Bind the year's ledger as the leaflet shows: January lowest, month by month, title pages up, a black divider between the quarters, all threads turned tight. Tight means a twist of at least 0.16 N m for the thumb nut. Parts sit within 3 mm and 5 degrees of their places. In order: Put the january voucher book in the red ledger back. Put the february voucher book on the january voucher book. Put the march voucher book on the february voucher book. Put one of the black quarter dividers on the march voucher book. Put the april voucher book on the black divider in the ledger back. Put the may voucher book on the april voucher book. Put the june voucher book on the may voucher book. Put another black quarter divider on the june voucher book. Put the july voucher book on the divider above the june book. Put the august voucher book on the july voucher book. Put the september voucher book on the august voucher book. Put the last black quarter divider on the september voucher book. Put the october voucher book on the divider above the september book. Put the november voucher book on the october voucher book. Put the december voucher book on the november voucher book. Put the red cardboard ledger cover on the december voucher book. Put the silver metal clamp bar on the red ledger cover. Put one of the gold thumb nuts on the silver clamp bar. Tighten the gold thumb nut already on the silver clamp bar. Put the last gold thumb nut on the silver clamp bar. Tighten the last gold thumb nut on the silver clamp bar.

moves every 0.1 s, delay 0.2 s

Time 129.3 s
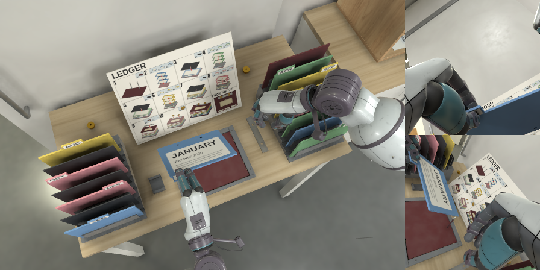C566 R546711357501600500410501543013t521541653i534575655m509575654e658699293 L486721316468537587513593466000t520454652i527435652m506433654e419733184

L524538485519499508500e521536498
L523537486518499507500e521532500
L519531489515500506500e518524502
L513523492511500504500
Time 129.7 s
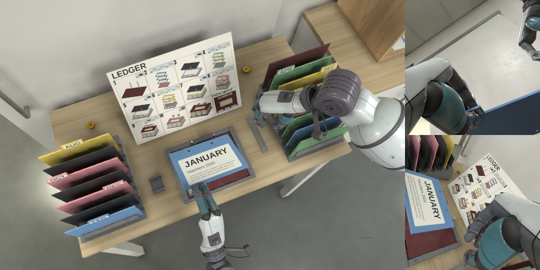C566 R546711357501600500410501543013t521541653i534575655m509575654e658699293 L495733310465513593504599488000t520454652i527435652m506433654e424745183

L506512496506500502500
hold
L499500501
hold
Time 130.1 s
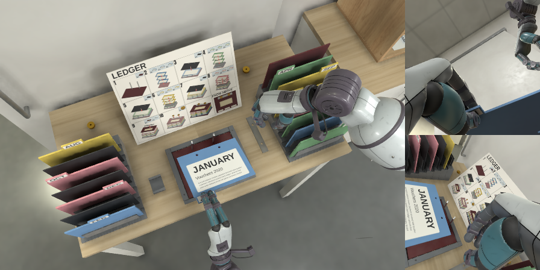C566 R546711357501600500410501543013t521541653i534575655m509575654e658699293 L501741307466499594499600501000t520454652i527435652m506433654e430752183

hold
hold
L499501501502500499500
L498502501504500497500
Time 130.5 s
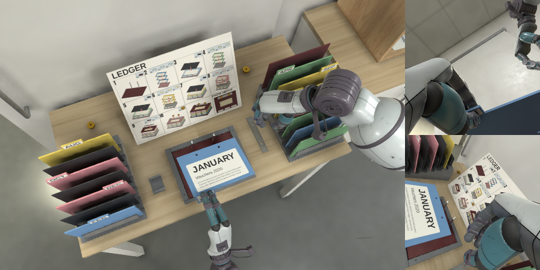C566 R546711357501600500410501543013t521541653i534575655m509575654e658699293 L500741307466499594499600500000t520454652i527435652m506433654e430752183

L498504501506501495500
L497504502507502494500
L498504502506501495500
L499503501505501496500
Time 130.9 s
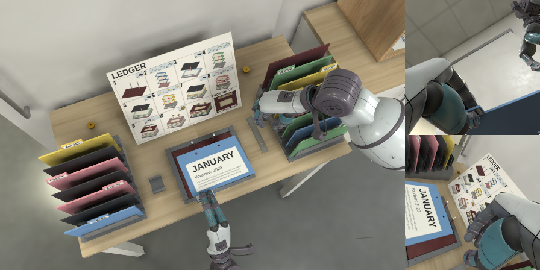C566 R546711357501600500410501543013t521541653i534575655m509575654e658699293 L499742308467495594505600507000t520454652i527435652m506433654e432755184

hold
L499500500
hold
hold
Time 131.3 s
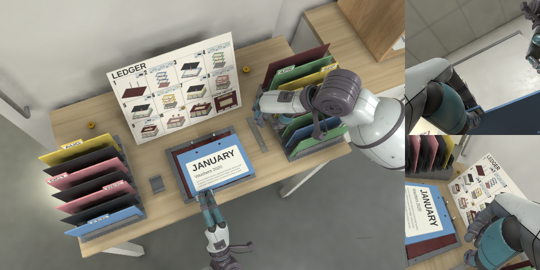C566 R546711357501600500410501543013t521541653i534575655m509575654e658699293 L499742308468492594509599512000t520454652i527435652m506433654e434756184

L498500506
L496500513
L493500520e502496512
L492501523e503495513
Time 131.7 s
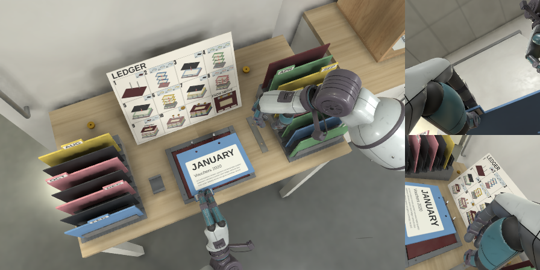C566 R546711357501600500410501543013t521541653i534575655m509575654e658699293 L498742311467492594508599512000t520454652i527435652m506433654e434756186

L492501521e503496511
L495501515
L497504507500500499500
L499507502
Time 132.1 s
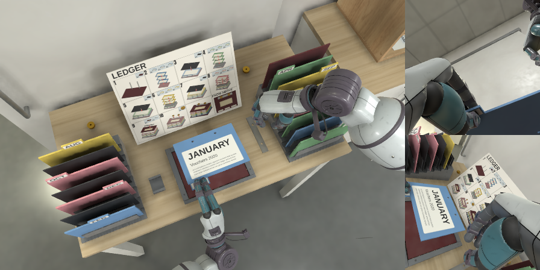C566 R546711357501600500410501543013t521541653i534575655m509575654e658699293 L495743319467492594508599512000t520454652i527435652m506433654e435754190

L500509499
L501510499
L501510500
L500510501
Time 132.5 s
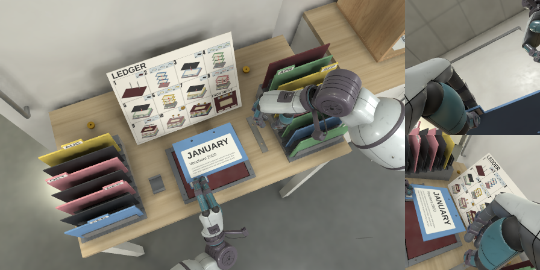C566 R546711357501600500410501543013t521541653i534575655m509575654e658699293 L495746319467492594509599512000t520454652i527435652m506433654e436756190

L500509500
L500507500
L500504500
hold
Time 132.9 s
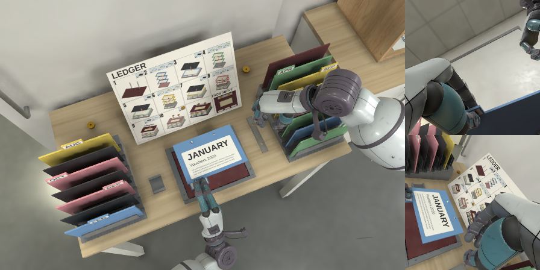C566 R546711357501600500410501543013t521541653i534575655m509575654e658699293 L495750319467492594509599512000t520454652i527435652m506433654e438758190

hold
hold
L500507499e500499501
L500514499500501500500
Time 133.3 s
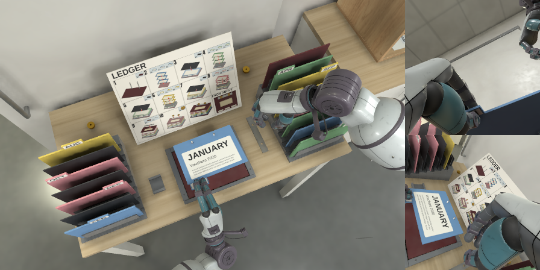C566 R546711357501600500410501543013t521541653i534575655m509575654e658699293 L495751319467492594509599512000t520454652i527435652m506433654e438758190

L500519499
L500520500
L500516501496500498500
L500510502491500497500
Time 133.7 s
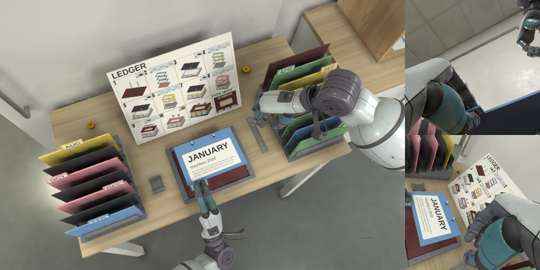C566 R546711357501600500410501543013t521541653i534575655m509575654e658699293 L495757319468492595509599511000t520454652i527435652m506433654e439759189

L499506502487500495500
L499506502485500494500e491495494
L500505501487500495500
L501502500490500496500
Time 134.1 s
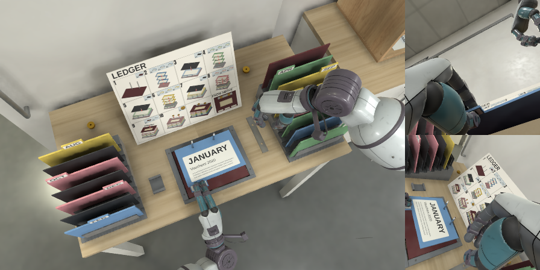C566 R546711357501600500410501543013t521541653i534575655m509575654e658699293 L494762320468507595514599498000t520454652i527435652m506433654e438760187

hold
Li502504499m500502497
Li502505498m500503496
Li502507497m500505495
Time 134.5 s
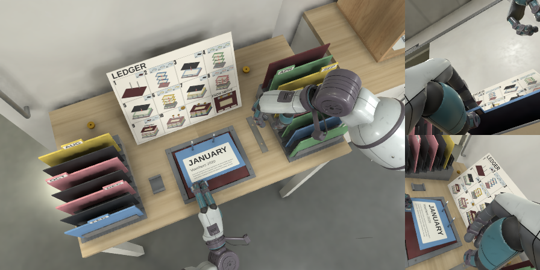C566 R546711357501600500410501543013t521541653i534575655m509575654e658699293 L495763320468519593519597486000t520454652i528435652m506432654e436758186

L500500500t503482493i500508497m500507496
Lt501495498i500504499m500503499
L500500499t500501500i499501500m500501501
L500500498t500502500i499500500m500500501
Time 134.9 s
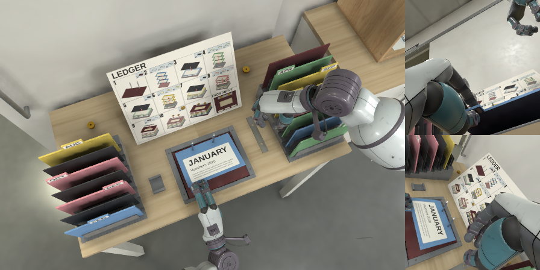C566 R546711357501600500410501543013t521541653i534575655m509575654e658699293 L495763320469519593519597486001t520452652i529433653m505430653e436758186

L501500495i499499500
L505500488t501500500m500499500
L507499480499500500500t501500500i500498500m500498500
L502492477495499498500e490495486
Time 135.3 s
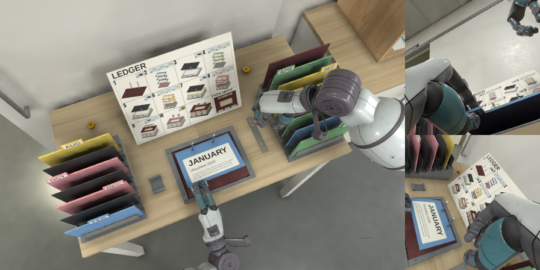C566 R546711357501600500410501543013t521541653i534575655m509575654e658699293 L495763318469519593519597486004t520456652i528432653m505429654e436759185

L494483479491498497500i500499500m500499500e484488486
L485474486486497496500t500502500i501498500m501499500e480482488
L480472491483497494500i503497501m502499500e479479491
L476467495482497494500i504496501m503498500e478474495
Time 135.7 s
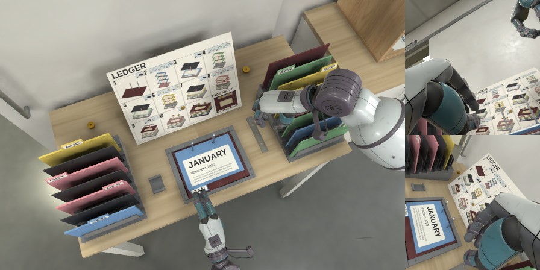C566 R546711357500600500410501543013t521541653i534575655m509575654e658699293 L495759310468528590522595478006t520456652i528431653m505428654e432757180

L476468495481496494500t501502501i503497501e480472498
L477468494481496494500i502498501e482471501
L477468494482496494500e483470504
L476470495481496494500i501499500e484469505
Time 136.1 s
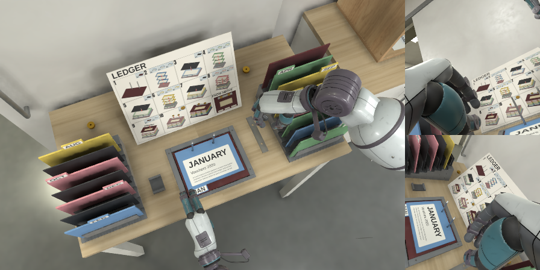C566 R546711357500600500410501543013t521541653i534575655m509575654e658699293 L484746307467556576534582454012t521459653i532426654m508426654e422744178

L475469496481496494500e486468507
L473470495481497494500e485466504
L470472493481498494500e484466500
L464473492481500494500e482464491
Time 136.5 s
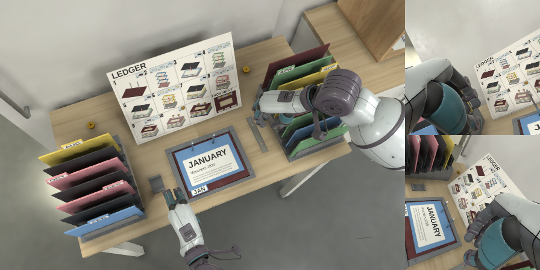C566 R546711357501600500410501543013t521541653i534575655m509575654e658699293 L473734304470577557543564436013t521459653i533426654m508426654e416731179

L458476491481502493500e481463482
L451479488482504493500e480463471
L446482487483506492500e481466464
L444486486484508492500e483469461
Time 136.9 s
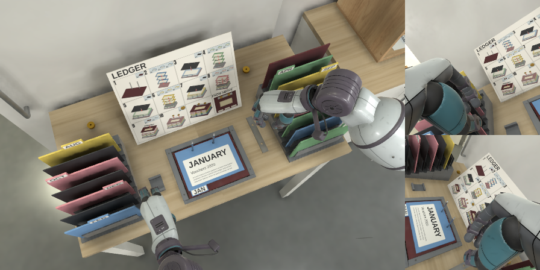C566 R546711357500600500410501543013t521541653i534575655m509575654e658699293 L457725299478591535546541421013t521459653i533425654m508426654e408716173

L443489486485509492500
L443493486487508493500
L445498488490507494500m501500500
L456505491494504496500
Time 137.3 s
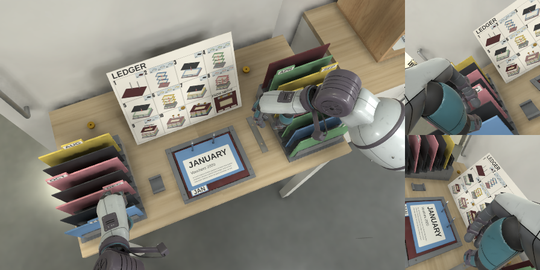C566 R546711357501600500410501543013t521541653i534575655m509575654e658699293 L434720292492598516539518410013t521459653i533425654m508426654e403705158

L470508494497502498500
L486506497
L495502499
hold
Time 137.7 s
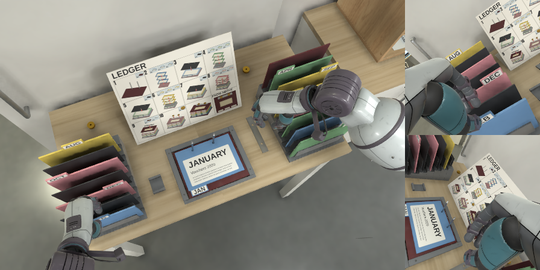C566 R546711356501600500410501543013t521541653i534575655m509575654e658699293 L421722288496599511536511407013t521459653i533425654m509426654e402703152

hold
L501508501
L501516502501499501500e500502497
L501519502
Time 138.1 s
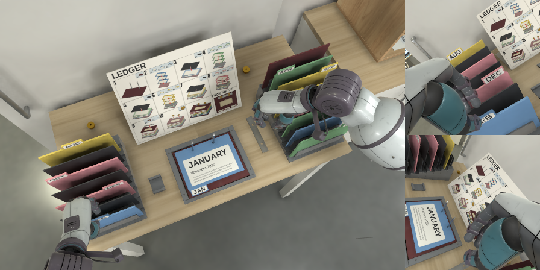C566 R546711357501600500410501543013t521541653i534575655m509575654e658699293 L421723288496599511536512407013t521459653i533425654m509426654e402703151

L501516501
L501515500
L500513499
L500507500
